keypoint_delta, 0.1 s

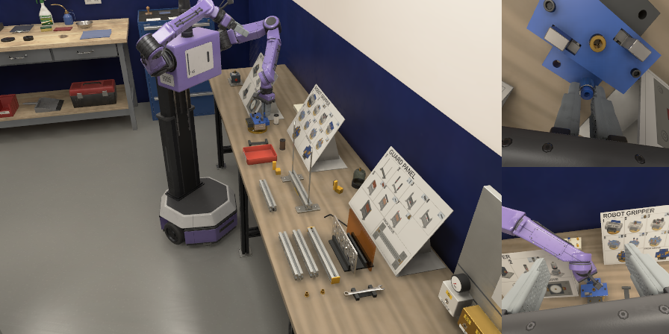R -48 579 2099, 79 57 23, 28 0 -96, 94. L 68 1056 2182, 0 100 1, -61 -1 80, 17. Base. Camera 1138, -1 54 84, 100 2 0

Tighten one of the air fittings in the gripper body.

R500500500 L501500494524500491477500510 B500500500
